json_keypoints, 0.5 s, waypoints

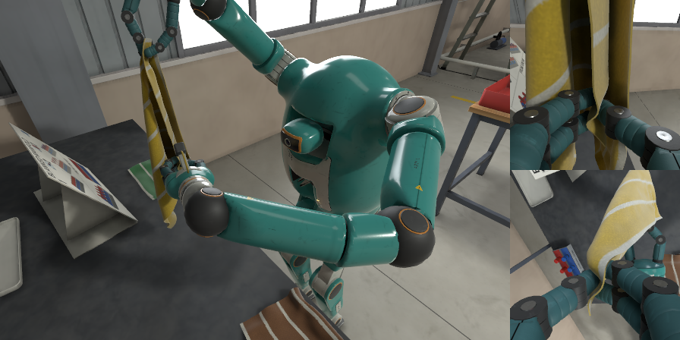R 504 -36 1388, 42 2 -91, -86 33 -39, 0, tips 0 -5 146, 12 5 148, -12 4 147. L 502 -12 1146, -18 -96 -23, -98 18 1, 0, tips 0 7 147, 12 -4 147, -12 -5 148. Base. Camera 667 527 1513, -45 -67 -59, -81 58 -4
{"right": {"points": [453.4, -38.5, 1496.9, 512.4, -39.4, 1391.9, 495.2, -32.8, 1384.1], "thumb": [0.0, -4.7, 146.2], "index": [11.5, 4.9, 147.5], "middle": [-11.5, 4.3, 146.9]}, "left": {"points": [522.7, 102.7, 1173.3, 491.7, -10.5, 1146.3, 511.4, -14.1, 1146.2], "thumb": [0.0, 6.8, 146.5], "index": [11.5, -3.9, 147.5], "middle": [-11.5, -4.6, 147.6]}, "base": [0.0, 0.0, 0.000]}

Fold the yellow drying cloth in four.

{"right": {"points": [449.5, -63.0, 1485.8, 512.5, -50.7, 1383.9, 495.0, -45.2, 1375.7], "thumb": [0.0, 9.0, 139.6], "index": [11.5, -6.1, 142.5], "middle": [-11.5, -6.7, 141.8]}, "left": {"points": [518.8, 137.9, 1204.6, 492.4, 28.8, 1161.1, 512.2, 25.9, 1160.8], "thumb": [0.0, -7.7, 139.5], "index": [11.5, 7.7, 142.5], "middle": [-11.5, 7.4, 142.6]}}
